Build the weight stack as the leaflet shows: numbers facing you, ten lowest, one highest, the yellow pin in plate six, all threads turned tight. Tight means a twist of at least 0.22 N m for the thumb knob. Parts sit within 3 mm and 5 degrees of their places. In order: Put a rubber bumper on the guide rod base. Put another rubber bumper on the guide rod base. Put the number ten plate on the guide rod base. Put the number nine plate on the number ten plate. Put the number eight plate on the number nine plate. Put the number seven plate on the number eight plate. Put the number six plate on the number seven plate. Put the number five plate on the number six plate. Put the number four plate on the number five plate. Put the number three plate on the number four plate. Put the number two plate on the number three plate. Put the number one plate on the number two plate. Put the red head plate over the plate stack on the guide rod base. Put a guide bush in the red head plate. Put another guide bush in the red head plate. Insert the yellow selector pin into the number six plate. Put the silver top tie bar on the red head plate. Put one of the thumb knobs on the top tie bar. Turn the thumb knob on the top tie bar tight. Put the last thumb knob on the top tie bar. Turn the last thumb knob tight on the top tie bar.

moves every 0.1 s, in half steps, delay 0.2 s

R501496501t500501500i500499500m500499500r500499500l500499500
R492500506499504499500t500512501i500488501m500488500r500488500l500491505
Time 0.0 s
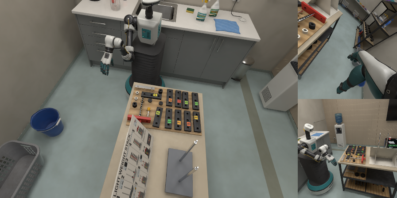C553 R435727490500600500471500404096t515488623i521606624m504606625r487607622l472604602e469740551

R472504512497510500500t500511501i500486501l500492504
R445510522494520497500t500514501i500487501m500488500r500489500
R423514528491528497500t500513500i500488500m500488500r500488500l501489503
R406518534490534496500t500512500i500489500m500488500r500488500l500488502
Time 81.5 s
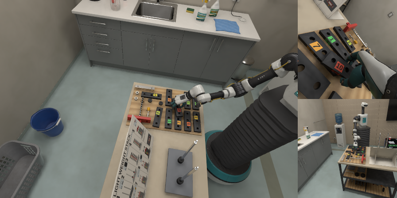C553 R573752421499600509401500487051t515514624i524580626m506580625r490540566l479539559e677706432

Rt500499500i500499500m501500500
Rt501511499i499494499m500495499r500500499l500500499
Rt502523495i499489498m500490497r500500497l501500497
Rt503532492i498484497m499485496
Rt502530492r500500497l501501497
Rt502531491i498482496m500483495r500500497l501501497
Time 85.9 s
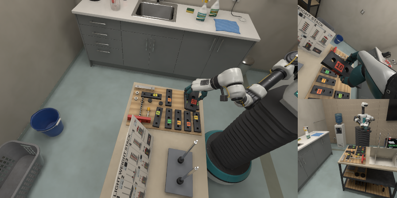C553 R571663377500600509404497529043t516518624i524576626m506576625r490543556l478542551e652667382

R504492499
hold
hold
hold
B500501500
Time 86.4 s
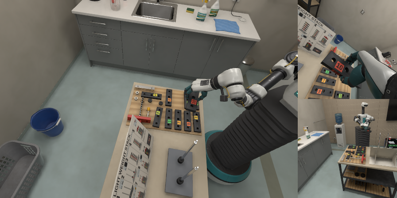C553 R571663377500600509404497529043t516518624i524576626m506576625r490543556l478542551e652667382

B505506503
Rt501531491m500484495 B513517509
R503490491501500501500 B521529516
B528539521
B533546524
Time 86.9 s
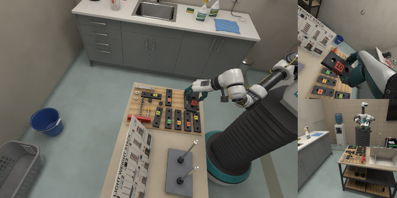C553 R570663374499600508404497528043t516518624i524576626m506576625r490543556l478542551e651667377

B536550526
B535549526
B532545524
B528538520
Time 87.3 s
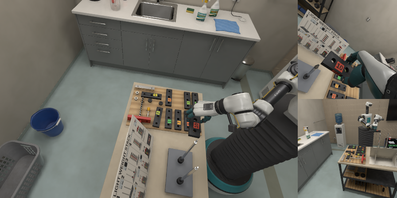C553 R566663337498600510402496521043t515518624i524576626m506576626r490543556l478542551e648667349

B520528515
B512516509
hold
hold
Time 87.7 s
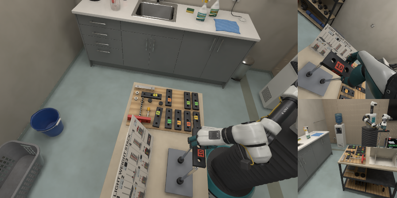C553 R565663308498600510401496515043t515518624i524576626m506576626r490543556l478542551e645668325

hold
hold
hold
hold
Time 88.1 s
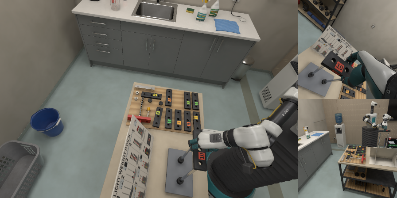C553 R565663308498600509401496515043t515518624i524576626m506576626r490543556l478542551e645668323

hold
hold
hold
hold
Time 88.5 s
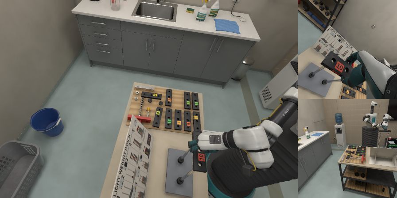C553 R565663306498600509401496515043t515518624i524576626m506576626r490543556l478542551e645667322

R506498497
R507506493
R507514493
R506512494500502500500
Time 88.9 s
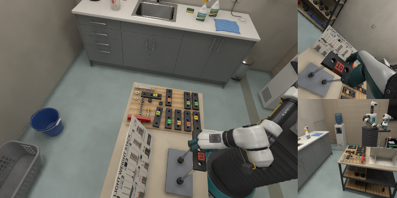C553 R565663307498600509401496515043t515518624i524576626m506576626r490543556l478542551e645668323

R506514497
R504516499
R506520500
R504518499
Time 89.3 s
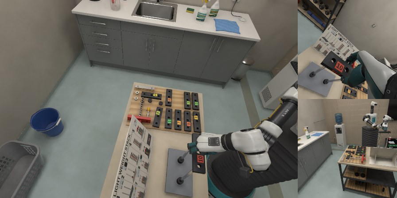C553 R565668305498600509401497516043t515518624i524576626m506576626r490543556l478542551e647670323

R504514499
R504508499
hold
hold
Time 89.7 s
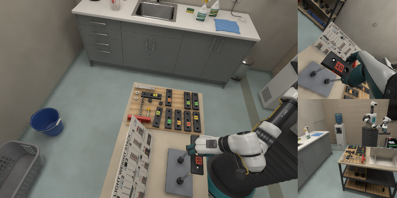C553 R566674305498600509401497516043t515518624i524576626m506576626r490543556l478542551e649674324

R503490500
R503490500
hold
R504496499
R504506499
